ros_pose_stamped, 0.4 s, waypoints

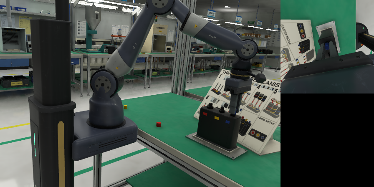R 371 -385 166, 1 -1 -100, -100 0 -1, 16. Base. Camera -428 -757 413, 64 73 -25, 76 -64 7
pose: {position: {x: 0.3707, y: -0.3855, z: 0.1660}, orientation: {x: 0.706, y: -0.709, z: 0.004, w: 0.000}}
gripper: {position: 0.0160}
base: {forward: 0.0000, left: 0.0000, turn_left: 0.000}

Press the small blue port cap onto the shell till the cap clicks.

pose: {position: {x: 0.3697, y: -0.3855, z: 0.1642}, orientation: {x: 0.706, y: -0.709, z: 0.000, w: 0.000}}
gripper: {position: 0.0290}
base: {forward: 0.0001, left: -0.0001, turn_left: 0.000}
